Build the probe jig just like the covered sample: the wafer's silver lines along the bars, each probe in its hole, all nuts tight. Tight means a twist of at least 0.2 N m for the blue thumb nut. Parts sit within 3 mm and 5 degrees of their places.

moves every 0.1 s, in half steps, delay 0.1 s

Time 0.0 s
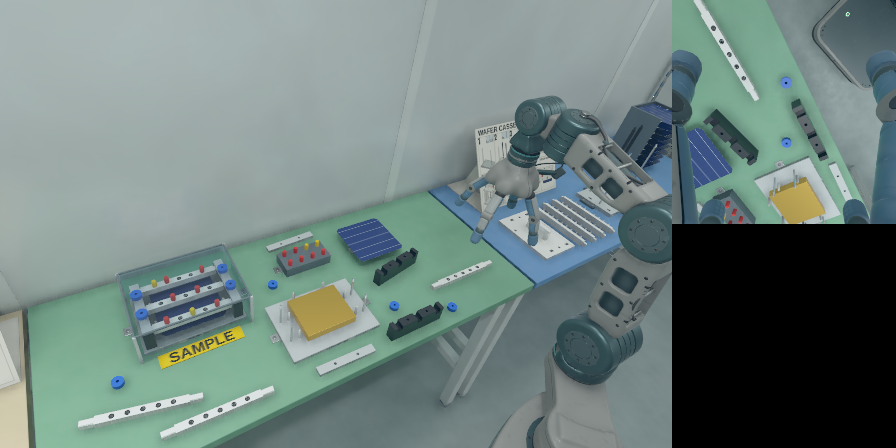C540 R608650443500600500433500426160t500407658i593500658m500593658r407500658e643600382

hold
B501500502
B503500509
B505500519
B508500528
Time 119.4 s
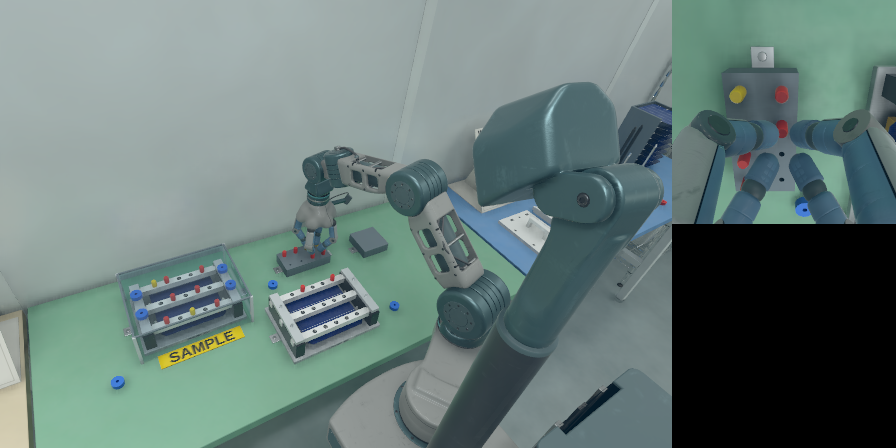C540 R505714475500600499475499403020t500481657i520500657m500520658r481500658e552623428

R500540500502500500500
R500518500
hold
hold
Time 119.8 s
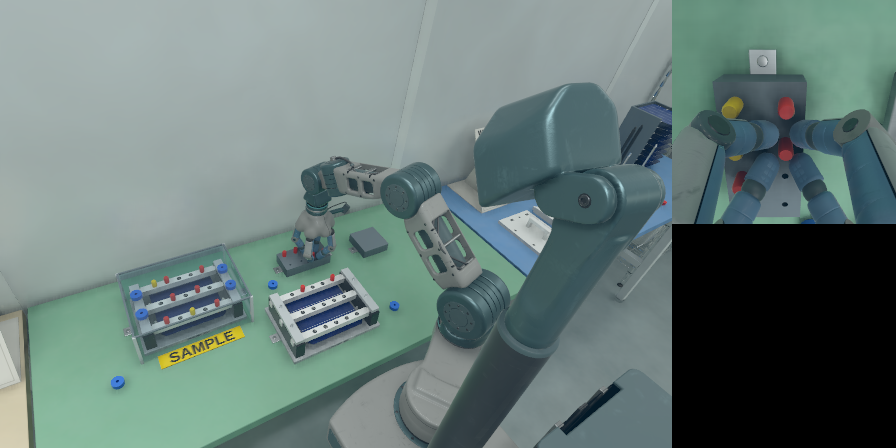C540 R505719475500600500475500403020t500481657i520500657m500520658r481500658e551625429

Rt500505500i495500500m500495500r505500500
hold
Rt500505500i495500500m500495500r505500500
Rt500505500i495500500m500495500r506500500
Rt500505500i495500500m500494500r505500500
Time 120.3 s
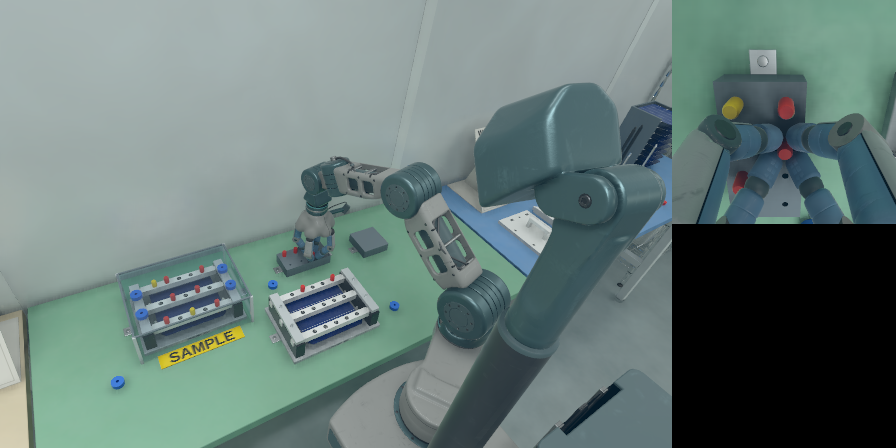C540 R505719475500600500475500403011t500485658i516500658m500515658r485500658e551625429

Rt500501499i498500499m500498499r502500499
Rt500504497i494500496m500493496r506500496
Rt500505496i492500495m500491494r508500495
R500498500
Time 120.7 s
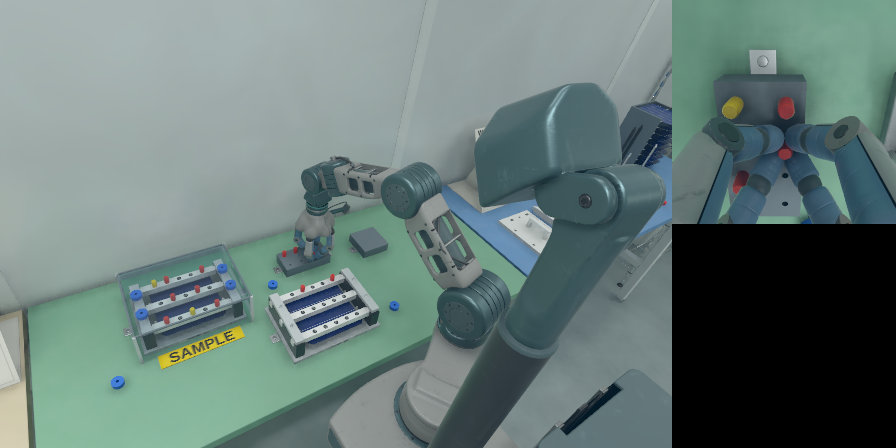C540 R505719475500600500475500403009t500487658i515500658m500514658r487500658e551625429

R500478500m500492496
R500458500
R500444500
R500440500
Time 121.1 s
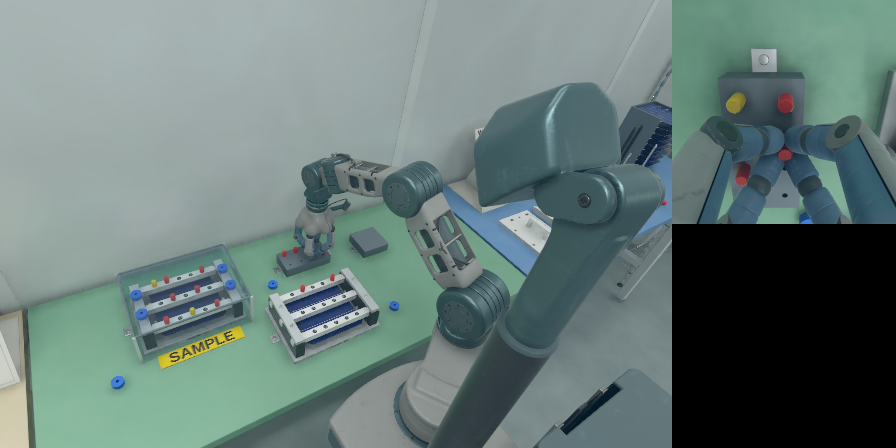C540 R504715475500600500475500403008t500487657i514500657m500514657r487500657e552623428

R500440500
R500440498e509488491
R503438490e514484484
R509436475e521476475
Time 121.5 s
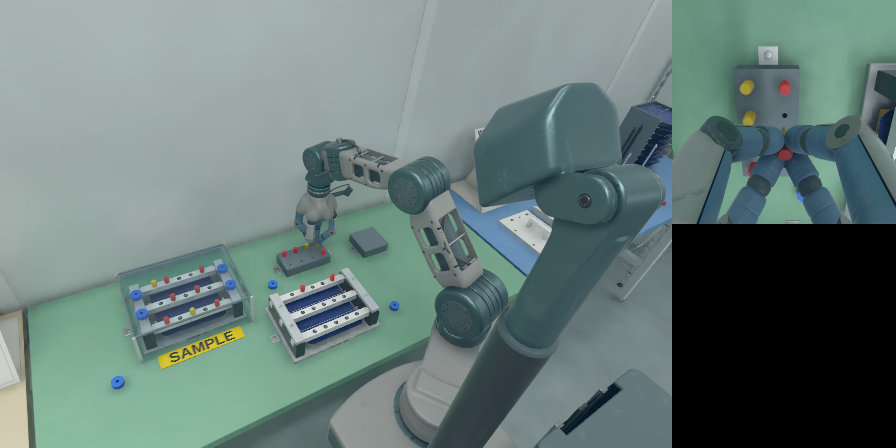C540 R505702475500600500475500403008t500487657i514500657m500514658r487500657e554619426

R522454435e538464453
R536474399
R545488377
R547494373
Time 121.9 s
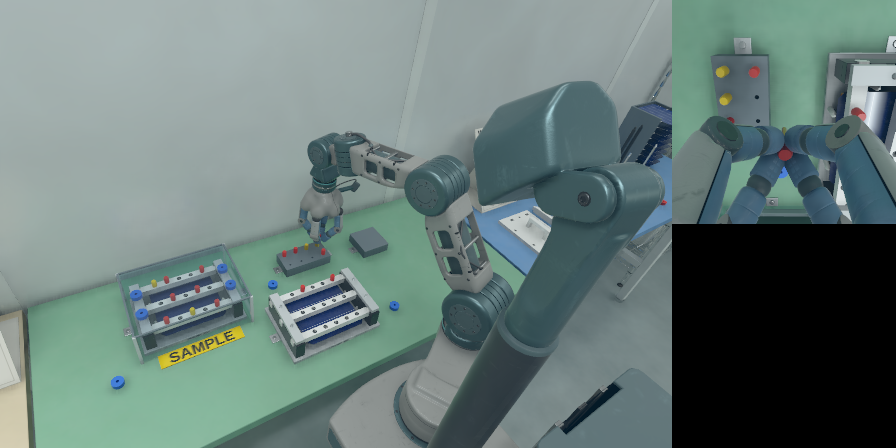C540 R510692459500600500475500403008t500487657i514500657m500514658r487500657e566610411

R545498374
R542504380
R531528411
R520550447
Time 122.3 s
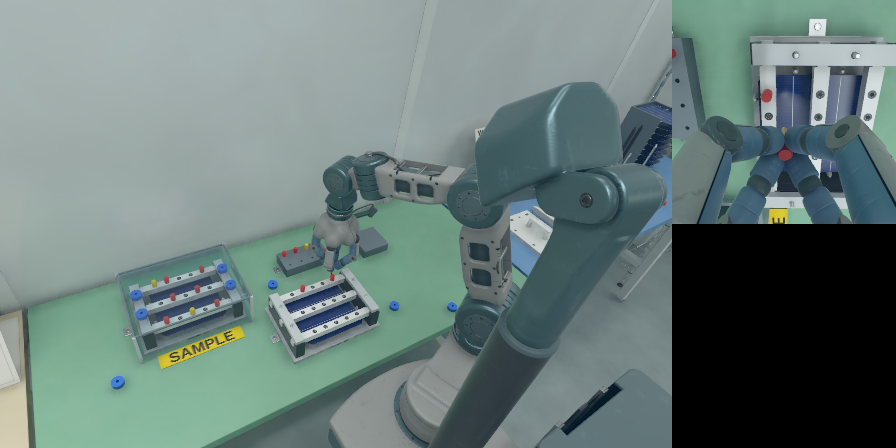C540 R518692437499600501475501403008t500487657i514500657m500514658r487500657e576604400

R509556477
R503546492
R500526498
R500510500
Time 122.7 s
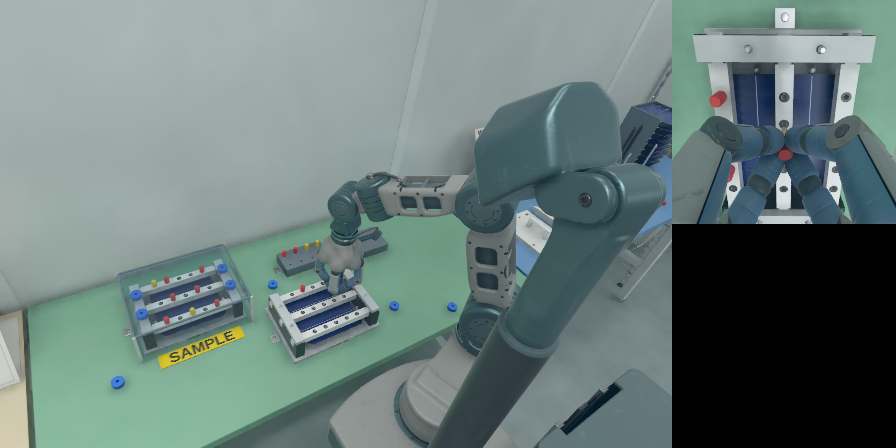C540 R521702429500600500475500403008t500487657i514500657m500514658r487500657e576604398

hold
hold
hold
R498506502498500500500
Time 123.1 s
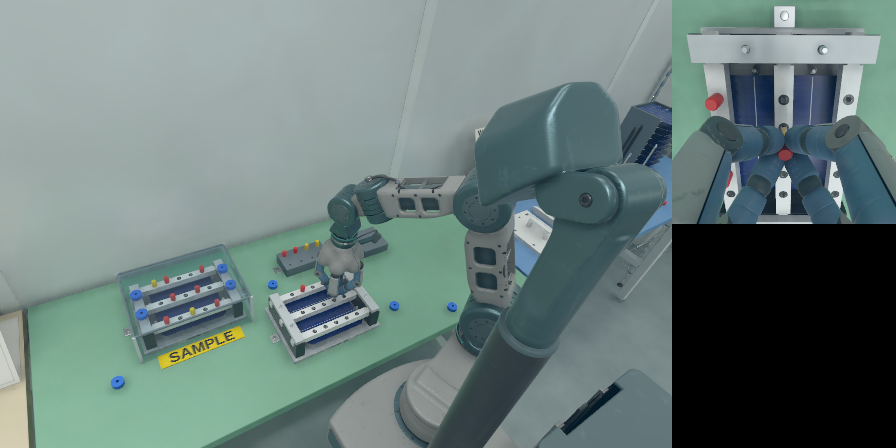C540 R521703429500600500475500403008t500487657i514500657m500514658r487500657e576604398

R496512502496500500500
R496522502
R498530500
R502532500e492512503
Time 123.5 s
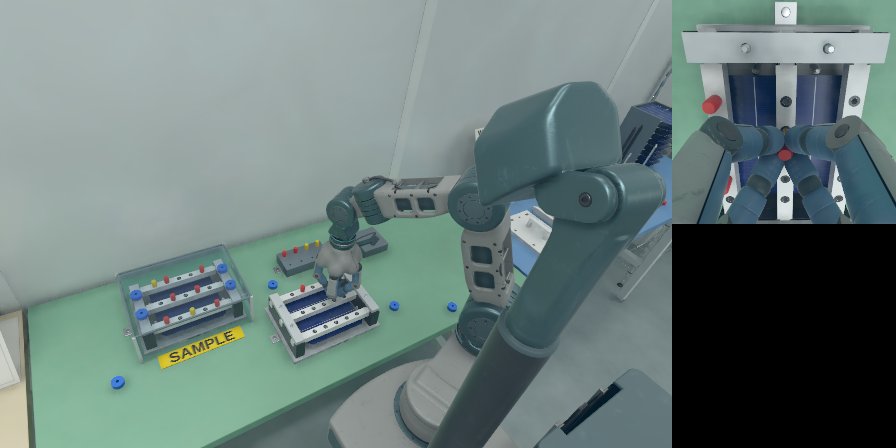C540 R520708430500600498475498403008t500487657i514500657m500514658r487500657e574605400

R500526500
R500514500
hold
hold
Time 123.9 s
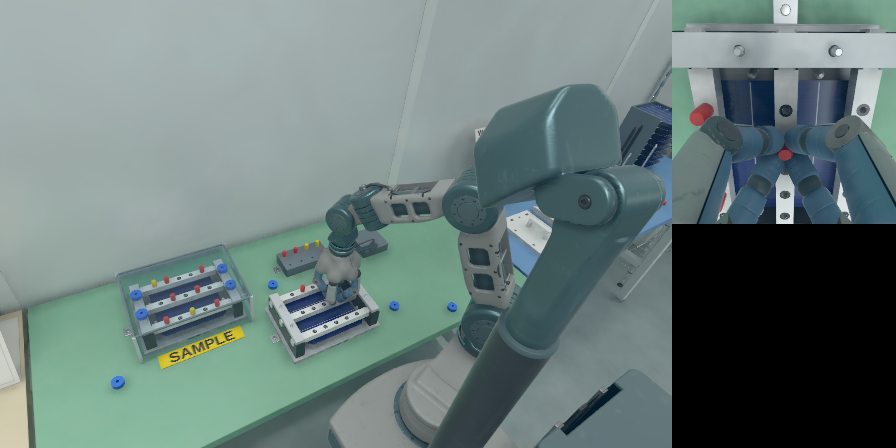C540 R520711430500600498475498403008t500487657i514500657m500514658r487500657e573607400

hold
Rt500502499i496500498m500496498r504500498
Rt500501500i501500500m500499500r501500500
Rt500498500i502500500m500502500r498500500
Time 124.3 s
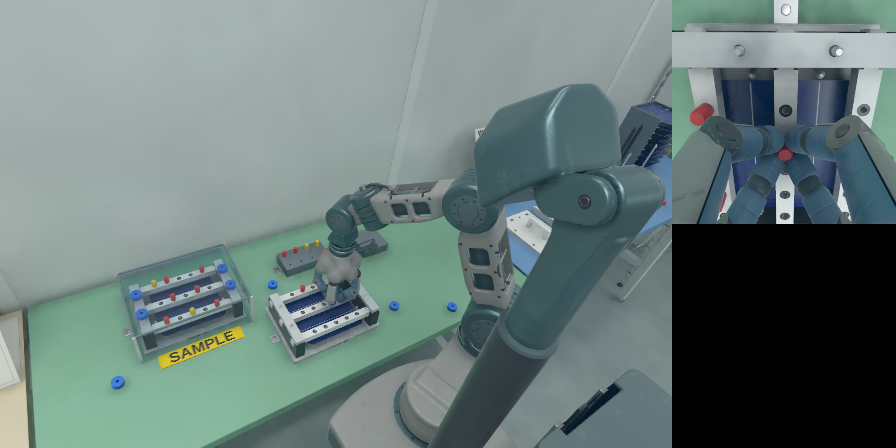C540 R520711430500600498475498403009t500487657i515500657m500514658r487500658e573607400

Rt500496500i504500500m500504500r496500500
Rt500495500i504500500m500504500r495500500
R500496500t500497500i503500500m500504500r495500500
R500478500t500498500
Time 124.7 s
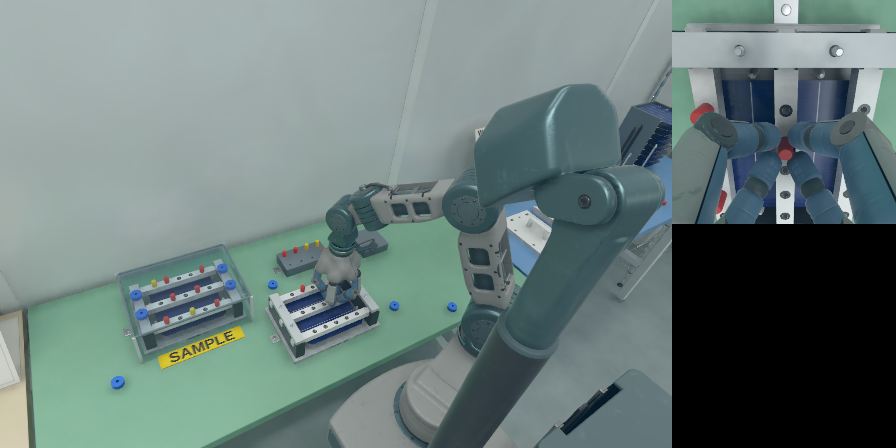C540 R520711430500600498475498403017t500482657i518500657m500518658r483500658e573607400

R500456500
R499438506t500499500
R497436521
R491456560
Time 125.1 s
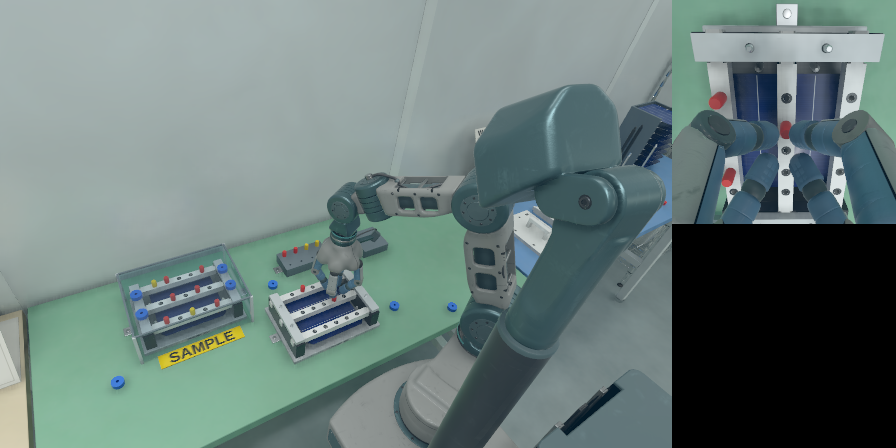C540 R520701430499600498475498403020t500481657i519500657m500520658r480500658e576605399

R484482597500500500500
R479504622
R478514628502500500500
R480518629e451546577
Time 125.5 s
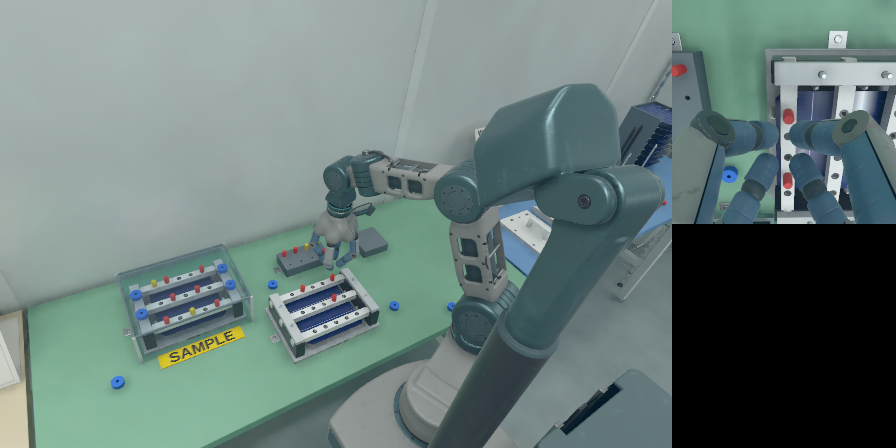C540 R517698451500600498475498403020t500481657i519500657m500520658r480500658e571607407

R480522627504500500500
R484534611
R485550589
R490562552
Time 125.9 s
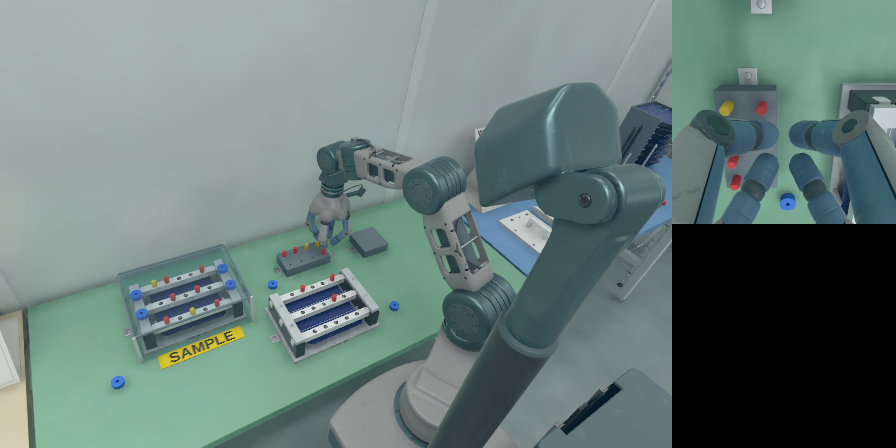C540 R513704475500600498475498403020t500481657i519500657m500520658r480500658e560617423

R497568521
R500562502
R500552500
R500530500
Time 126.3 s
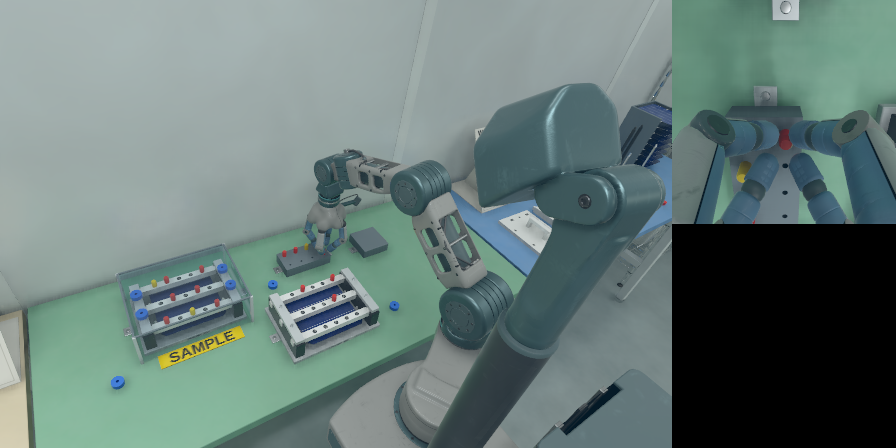C540 R512718480500600499475499403020t500481657i519500657m500520658r480500658e556625430

hold
hold
hold
hold
Rt500504500i495500500m500494500r505500500
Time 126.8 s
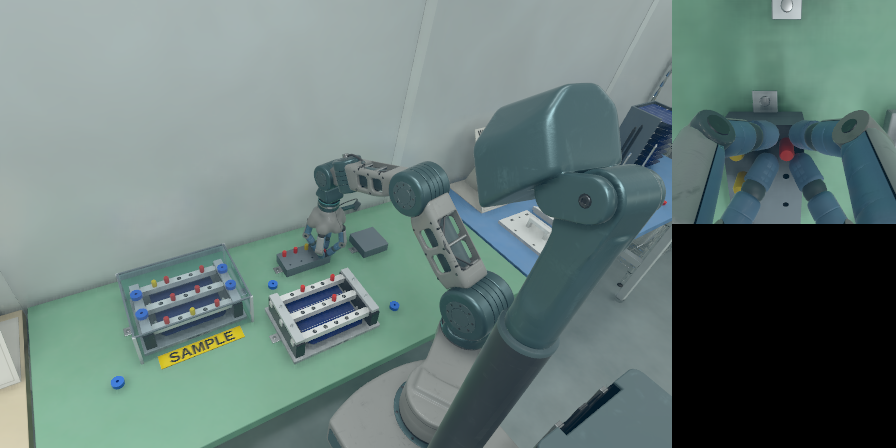C540 R512719480500600500475499403020t500481657i519500657m500520658r480500658e556625430

hold
Rt500504500i495500500m500494500r506500500
Rt500505500i495500500m500494500r506500500
Ri499500500m500499499r506500500
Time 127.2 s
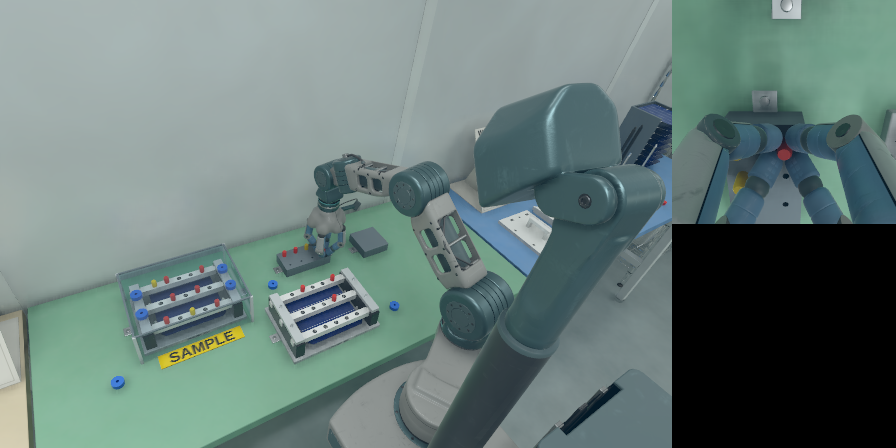C540 R512719480500600500475499403010t500485657i515500658m500514659r486500658e556625430

Rt500501500i498500499m500497499r502500499
R500502500t500502498i493500496m500492496r506500496
Rt500503497i491500495m500490495r507500495
R500490500t500503498i493500497m500492496r506500497
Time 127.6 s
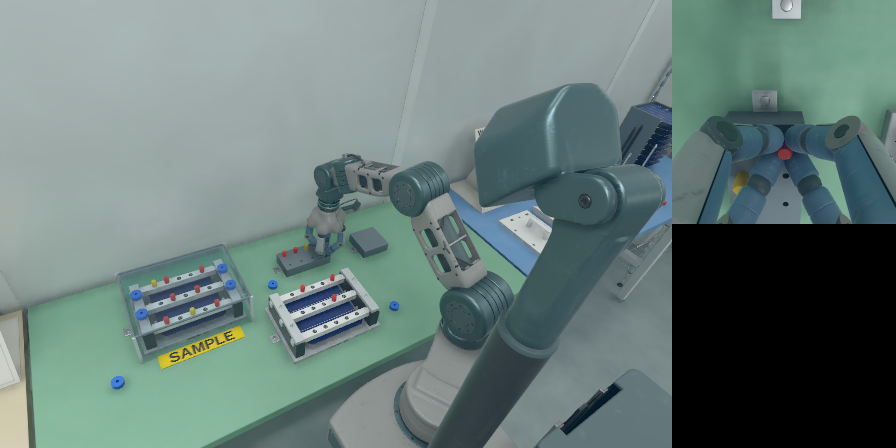C540 R512719480500600500475499403008t500486657i514500658m500514658r487500658e556625430

R500470500r506500497
R500450500
R500442500
R500440500
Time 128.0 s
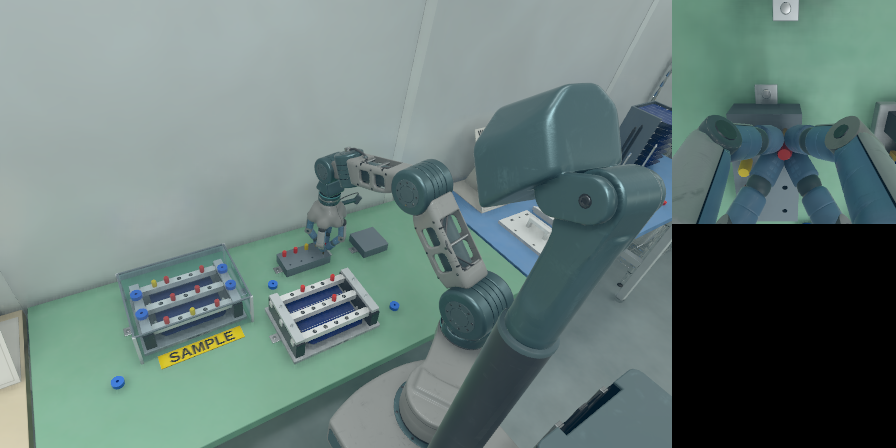C540 R512712480500600500475500403008t500486657i514500658m500513658r487500658e556623429

R500440498i493500497r507500497
R498442480t500504498i492500496m500492496
R496446448m500491496r508500496e519474461
R493458412
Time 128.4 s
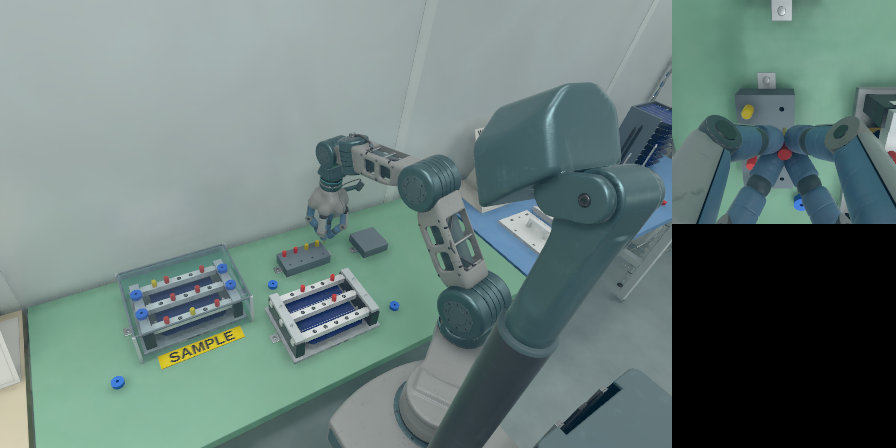C540 R512700477500600500475500403008t500486657i514500658m500513658r487500658e558618426

R492474386
R490488372
R490494368
R492492368
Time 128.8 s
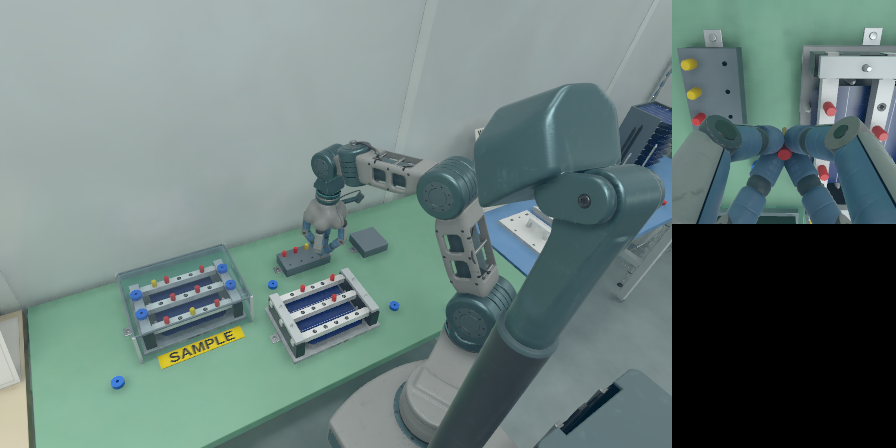C540 R510695450500600500475500403008t500486657i514500658m500513658r487500658e566608409

R492492368
R491504382
R492528406
R495544440
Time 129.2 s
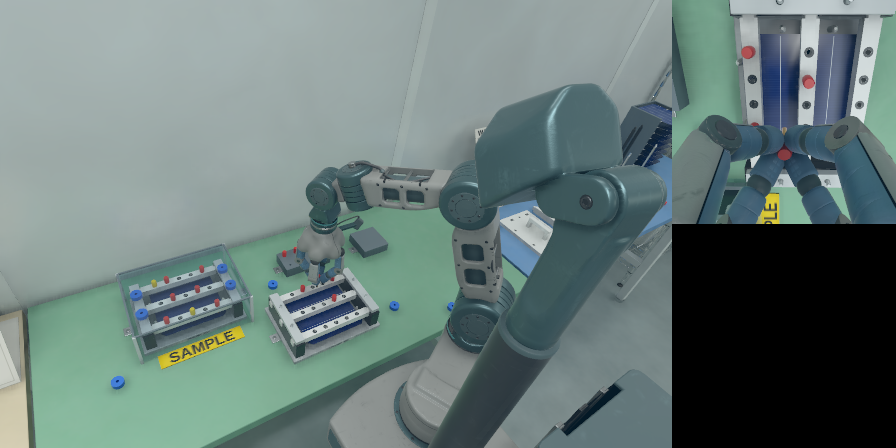C540 R508695427500600501475500403008t500486657i514500658m500513658r487500658e570605400

R499548472
R501536492
R500518500
hold
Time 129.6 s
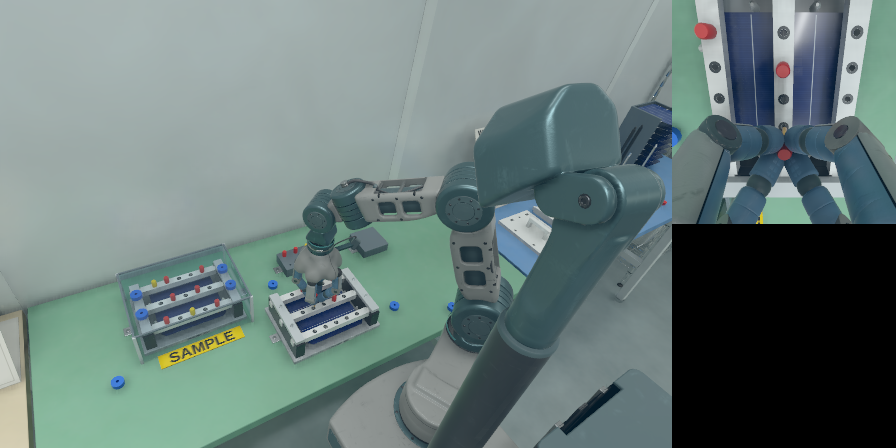C540 R508703422500600500475500403008t500486657i514500658m500513658r487500658e568605399

hold
hold
R498504500e500510496
R496512500500500502500e498508498
R498524498e494506501
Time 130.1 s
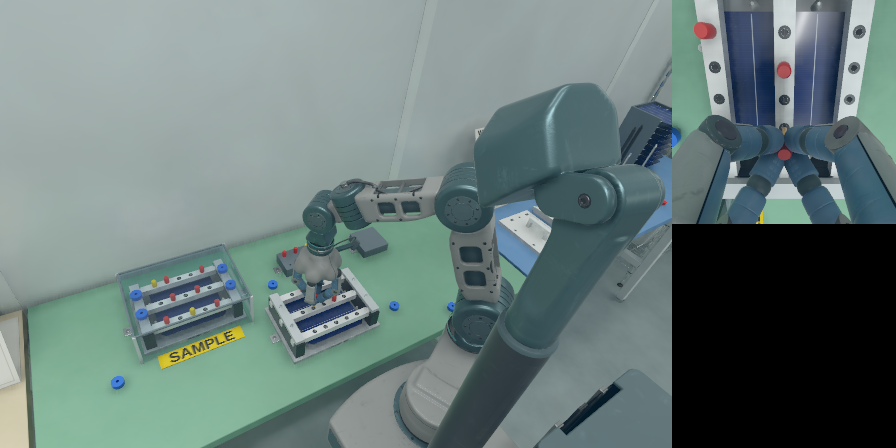C540 R507704422500600500475500403008t500486657i514500658m500513658r487500658e567607399

R498530500
R500530500
R502524500
R500514500
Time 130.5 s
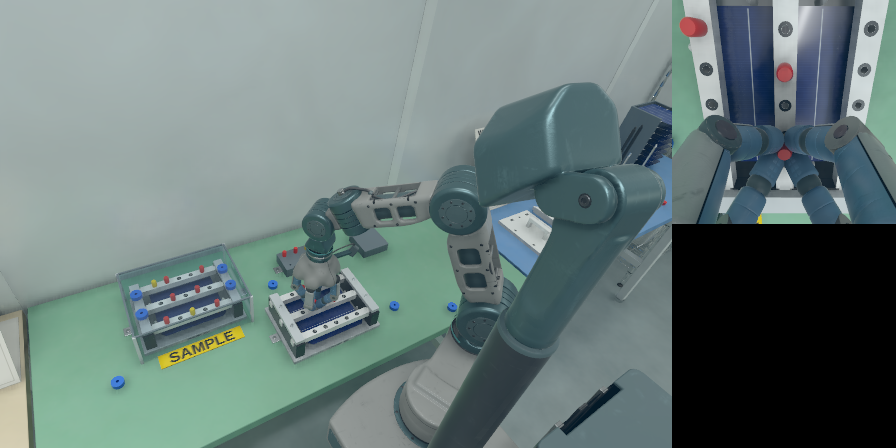C540 R507709422499600500475499403008t500486657i514500658m500513658r487500658e566608399

R500506500
hold
hold
hold
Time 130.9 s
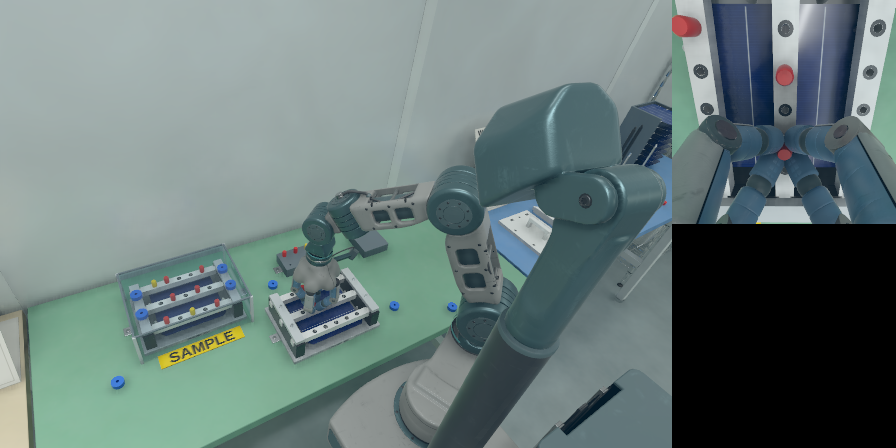C540 R507711422499600500475499403008t500486657i514500658m500513658r487500658e565608400

Rt500502499i496500498m500495498r504500498
Rt500501500i500500499m500499500r501500500
Rt500498500i502500500m500502500r498500500
Rt500496500i504500500m500504500r496500500
Rt500495500i504500500m500504500r496500500
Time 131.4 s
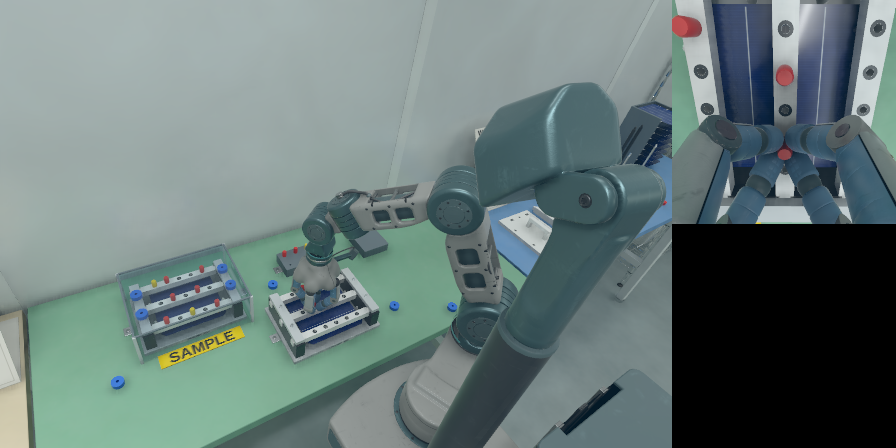C540 R507711422499600500475499403010t500486657i515500658m500514659r486500658e565608400

R500496500t500497500i504500500m500505500r495500500
R500478500i502500500m500503499
R500458502
R499442508
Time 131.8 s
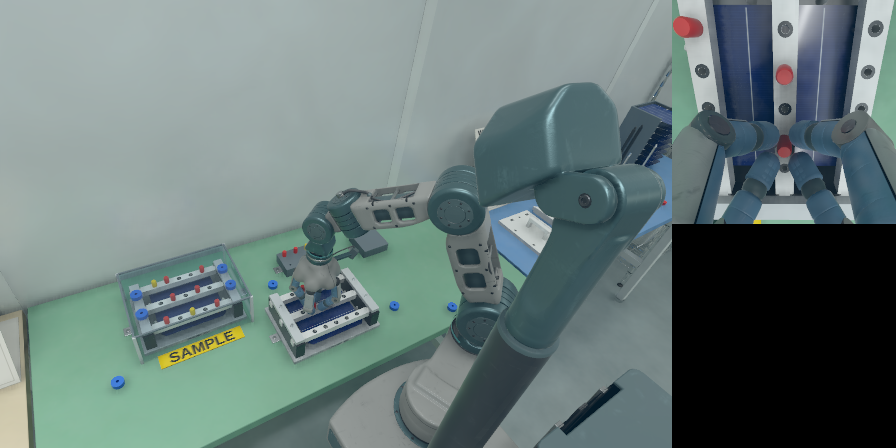C540 R507709422499600500475499403019t500481657i519500658m500519658r481500658e566607399

R497438525t500499501
R492458562
R486484596
R483504619
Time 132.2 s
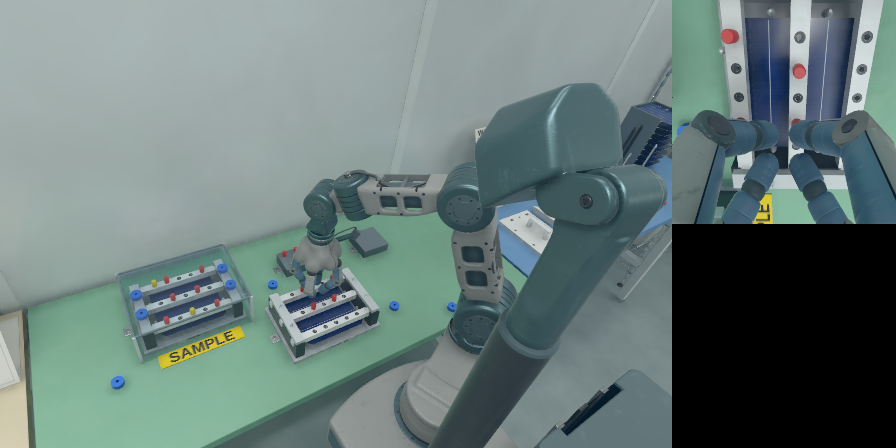C540 R507698428499600500475499403020t500481658i519500658m500520658r480500658e568606400

R483510625
R485512625
R483512625502502500500e456544568
R483512625e456548570
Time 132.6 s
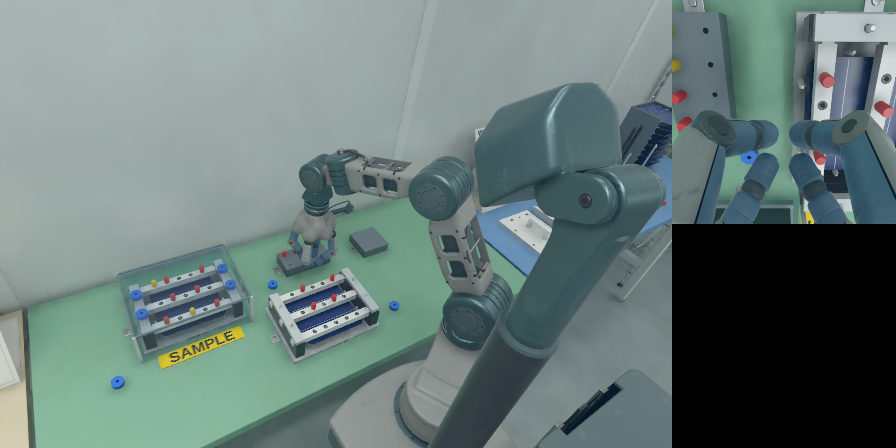C540 R503699453499600499475499403020t500480658i519500658m500520657r480500658e559611414

R485516623e457552572
R487530606502500500500
R488548582
R492560545
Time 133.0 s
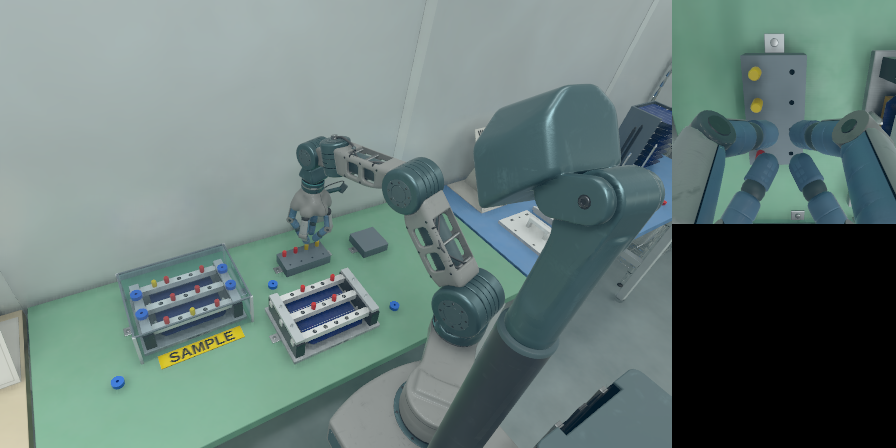C540 R500703478500600498475499403020t500480658i519500658m500520657r480500658e550622429

R496564517
R500558502
R502548500
R502530500
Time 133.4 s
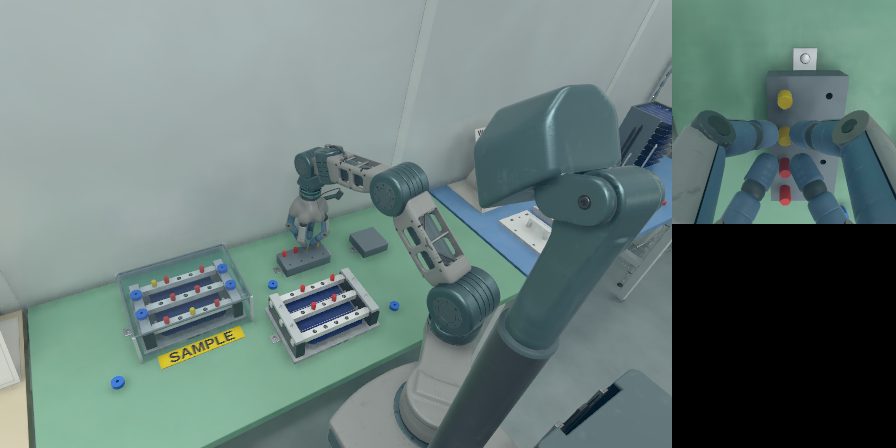C540 R499717484500600499475499403020t500480658i519500658m500520657r480500658e546629434

hold
hold
hold
Rt500506500i495500500m500495500r506500500
